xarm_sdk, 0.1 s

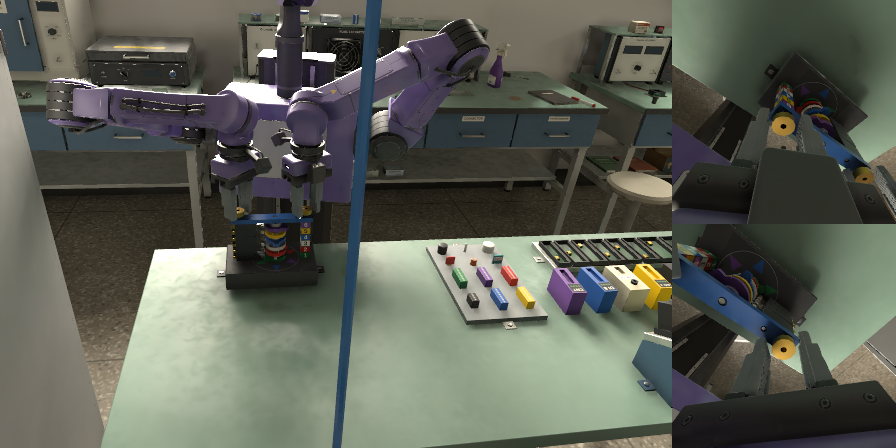R 331 -70 167, 0 -1 -100, 86 -50 0, 34. L 302 72 167, 0 0 -100, 63 -78 -1, 34. Base. Camera 1267 162 698, -86 -2 -51, -6 100 5
right.set_servo_cartesian([330.7, -69.9, 166.9, 179.8, 0.2, 59.8])
right.set_gripper_position(310)
left.set_servo_cartesian([301.5, 71.6, 167.3, -179.7, 0.1, 39.1])
left.set_gripper_position(310)
base.move(0.0, 0.0, 0.0)

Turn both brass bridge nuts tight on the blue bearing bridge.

right.set_servo_cartesian([330.6, -70.0, 166.8, 179.8, 0.2, 64.8])
left.set_servo_cartesian([301.6, 71.6, 167.2, -179.7, 0.1, 46.1])
base.move(0.1, 0.0, 0.0)
